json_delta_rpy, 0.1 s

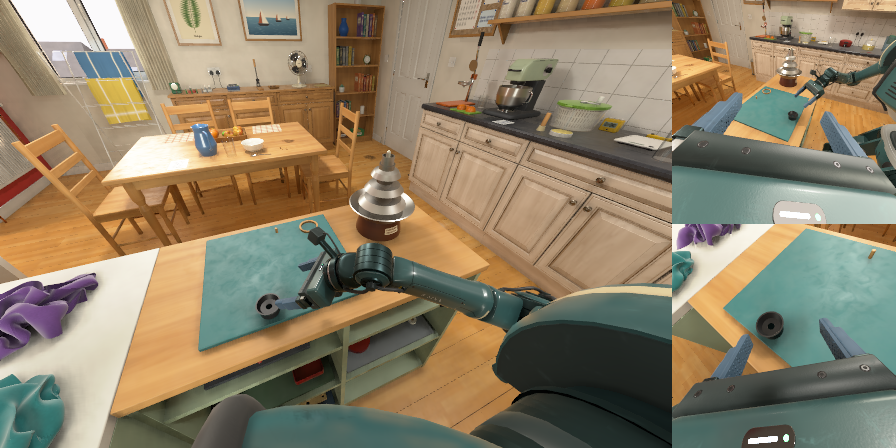R 432 -59 100, 53 59 -61, 75 -66 1, 94. L 362 362 357, 39 -90 -17, -91 -37 -17, 110. Base. Head -22 38. Camera 110 -32 513, 73 -29 -62, -37 -93 0

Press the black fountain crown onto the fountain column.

{"right": {"position": {"x": -4.4, "y": 9.0, "z": -4.9}, "rotation": {"roll": 0.1, "pitch": 0.2, "yaw": 1.5}}}
